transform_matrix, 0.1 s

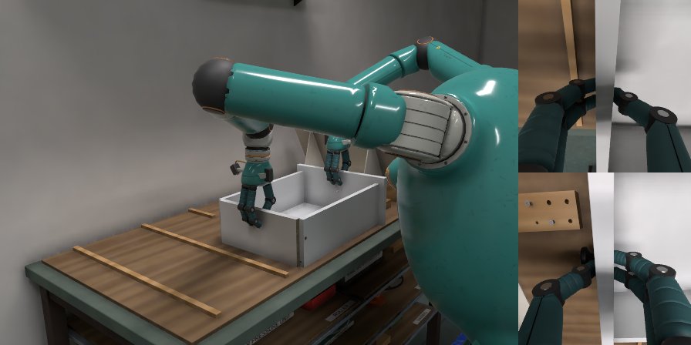R 455 -205 123, -1 -2 -100, -1 100 -1, 9, tips 0 -13 144, 12 14 146, -12 13 146. L 457 163 99, 1 2 -100, -3 -100 -2, 8, tips 0 14 145, 12 -12 146, -12 -11 146. Base. Camera -259 977 480, 64 -73 -24, -76 -65 -3
right matrix: -1.000 -0.008 -0.009 0.455 -0.008 1.000 -0.015 -0.205 0.009 -0.015 -1.000 0.123; gripper: 0.009; thumb: 0.000 -0.013 0.144; index: 0.012 0.014 0.146; middle: -0.012 0.013 0.146
left matrix: 0.999 -0.033 0.008 0.457 -0.033 -0.999 0.018 0.163 0.007 -0.018 -1.000 0.099; gripper: 0.008; thumb: 0.000 0.014 0.145; index: 0.012 -0.012 0.146; middle: -0.012 -0.011 0.146
base: 0.000 0.000 0.000

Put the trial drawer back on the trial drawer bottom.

right matrix: -1.000 -0.009 -0.009 0.455 -0.008 1.000 -0.017 -0.206 0.009 -0.017 -1.000 0.123; gripper: 0.000; thumb: 0.000 0.016 0.126; index: 0.012 -0.012 0.134; middle: -0.012 -0.012 0.134
left matrix: 1.000 -0.028 0.007 0.456 -0.028 -0.999 0.018 0.161 0.007 -0.019 -1.000 0.099; gripper: 0.000; thumb: 0.000 -0.017 0.126; index: 0.012 0.014 0.133; middle: -0.012 0.015 0.131
